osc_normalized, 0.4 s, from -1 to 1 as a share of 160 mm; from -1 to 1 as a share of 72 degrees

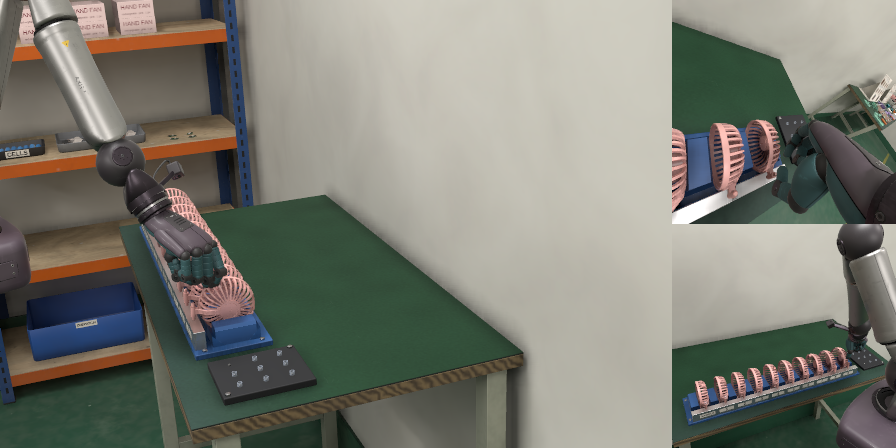R 350 -241 877, 0 2 -100, 42 -91 -2, 6, tips 17 32 106, 18 62 107, 7 44 74, -10 40 66, -22 39 59. Base. Camera -249 -1376 1408, 58 74 -32, 77 -63 -5

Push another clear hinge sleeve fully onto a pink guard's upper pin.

[0.032, -0.564, -0.266, -0.002, -0.002, 0.004, 0.88, 0.000, 0.000, 0.000, 0.000, 0.000, 0.000, 0.000, 0.000, 0.000, 0.000, 0.000, 0.000, 0.000, 0.000, 0.000, 0.000, 0.000, 0.000]
